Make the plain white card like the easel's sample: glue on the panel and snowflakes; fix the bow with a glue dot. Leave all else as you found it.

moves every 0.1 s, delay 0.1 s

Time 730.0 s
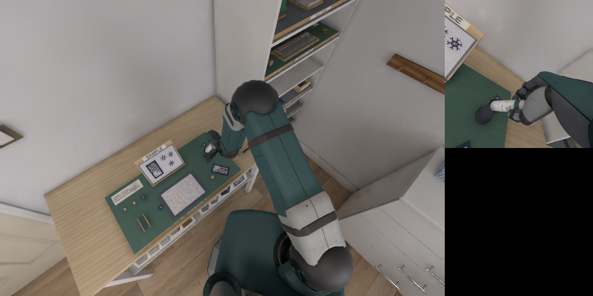C560 R487708379492598518459480589017t515527624i521561625m504558625e517577323

R495496500497499499500
R495496500497499499500i500493498
R495496500497499499500
R495496500497499498500
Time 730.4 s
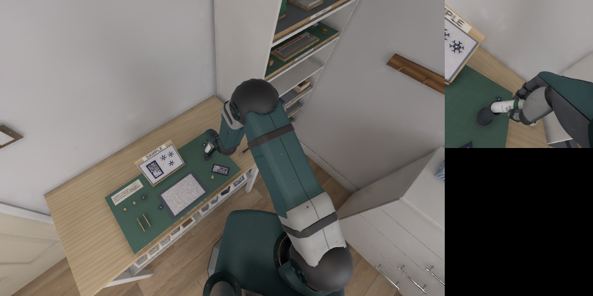C560 R485707378493599514458485589017t515527624i521561626m504558626e516575322

R494497499497499498500t501511497
R494497499497499499500
R494497500497499499500
R494498500497499498500i499492497m500496498
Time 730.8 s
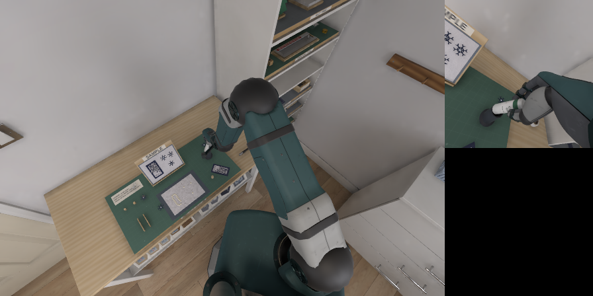C560 R483706378495599510456489589017t515528624i521561626m504558626e516574321

R494498499497499498500
R494498499497499499500
R494498500497499499500
R494498500497499499500
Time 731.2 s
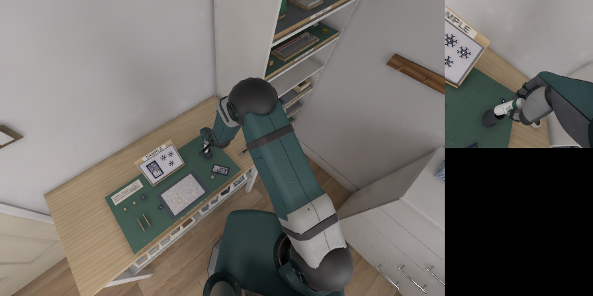C560 R481705378497600505455494589016t515528624i521561625m504557625e515573320

R494498499497499499500
R495499499497499499500
R500499500
R503500501499501500500m501498500
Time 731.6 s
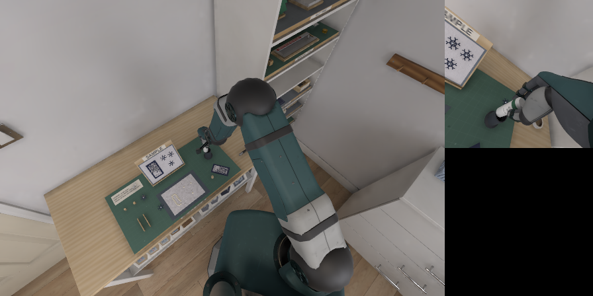C560 R479704378500600500453500588016t515528624i521561625m504557625e514573319

R504500501
hold
R501499500
hold
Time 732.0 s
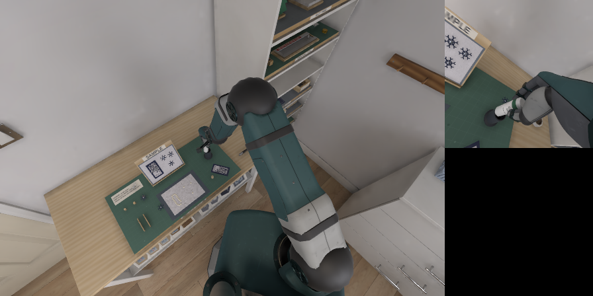C560 R480704378500600500454500589016t515528624i521561625m504558625e514573320

hold
R500500499502497499500
R500500499503494497500
R500500498504493497500
